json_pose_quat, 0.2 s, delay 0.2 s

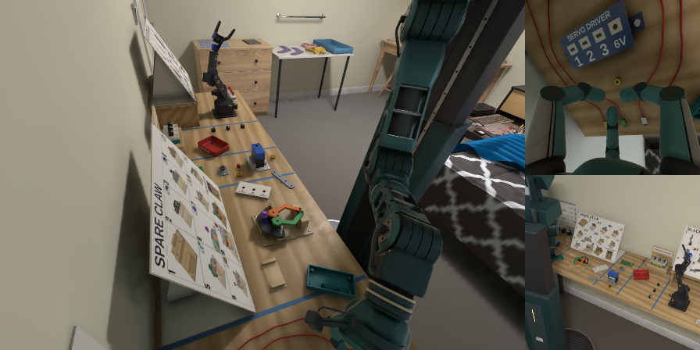R 541 361 72, 18 17 -97, -87 -42 -24, 25, tips 0 -20 136, 18 10 136, -19 11 137. Base. Camera 736 353 565, -42 -65 -64, -86 51 5
{"arm": {"position": [0.541, 0.361, 0.072], "rotation": [0.120, -0.843, 0.524, -0.032], "gripper": 0.025, "thumb": [0.000, -0.020, 0.136], "index": [0.018, 0.010, 0.136], "middle": [-0.019, 0.011, 0.137]}, "base": [0.000, 0.000, 0.000]}

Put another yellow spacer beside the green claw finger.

{"arm": {"position": [0.547, 0.361, 0.044], "rotation": [0.002, -0.845, 0.534, 0.000], "middle": [-0.018, 0.011, 0.137]}}
